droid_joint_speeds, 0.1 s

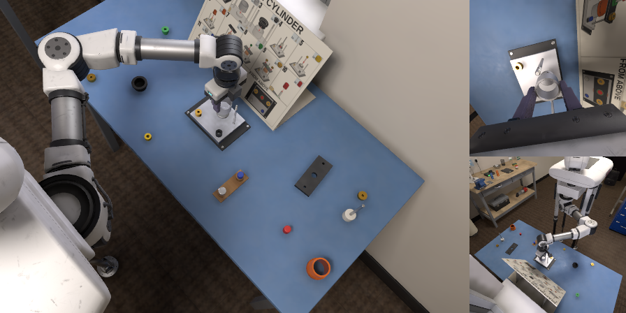R joints -63 98 90 106 83 88 48, 725 83 86, 1 0 -100, 100 -1 1, 47. Torso joints 636. Base. Camera 304 -289 1021, 32 23 -92, 72 -69 8

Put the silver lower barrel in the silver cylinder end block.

[0.02, -0.07, 0.10, 0.01, 0.10, -0.08, -0.02, 0.63, 0.000, 0.000, 0.000, 0.00]
